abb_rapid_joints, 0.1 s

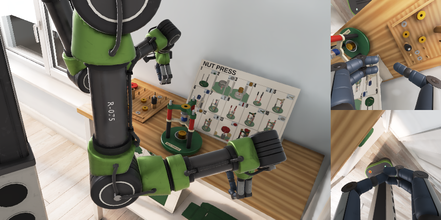R joints 18 -7 108 41 -99 96, 422 -255 120, 0 0 -100, -28 -96 0, 0, tips 0 -4 128, 12 4 130, -12 5 130. L joints 7 8 103 -31 -97 -115, 515 309 184, 0 -13 -99, 20 97 -13, 29, tips 0 24 130, 12 -22 131, -12 -22 131. Torso joints 771. Base. Camera -88 -629 770, 47 70 -55, 85 -52 7
T_ROB_R: MoveAbsJ [17.8,-7.0,107.9,40.9,-98.9,95.9], vmax, fine, tool0;
T_ROB_R: g_MoveTo 0.0;
T_ROB_R: Set_thumb [0.0,-4.2,128.1];
T_ROB_R: Set_index [11.5,3.8,130.4];
T_ROB_R: Set_middle [-11.5,5.4,130.4];
T_ROB_L: MoveAbsJ [6.7,7.7,103.5,-30.6,-97.3,-115.3], vmax, fine, tool0;
T_ROB_L: g_MoveTo 29.1;
T_ROB_L: Set_thumb [0.0,23.8,129.6];
T_ROB_L: Set_index [11.5,-22.4,130.6];
T_ROB_L: Set_middle [-11.5,-22.4,130.5];
Set_torso [770.8];
Set_base [0.0,0.0,0.0];

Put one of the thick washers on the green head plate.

T_ROB_R: Set_thumb [0.0,-3.8,128.1];
T_ROB_R: Set_index [11.5,3.6,129.6];
T_ROB_R: Set_middle [-11.5,4.8,130.1];
T_ROB_L: MoveAbsJ [9.5,9.8,97.3,-32.6,-94.7,-111.2], vmax, fine, tool0;
T_ROB_L: g_MoveTo 22.8;
T_ROB_L: Set_thumb [0.0,20.3,128.6];
T_ROB_L: Set_index [11.5,-19.7,130.4];
T_ROB_L: Set_middle [-11.5,-20.2,130.5];
Set_base [0.0,-0.1,0.0];
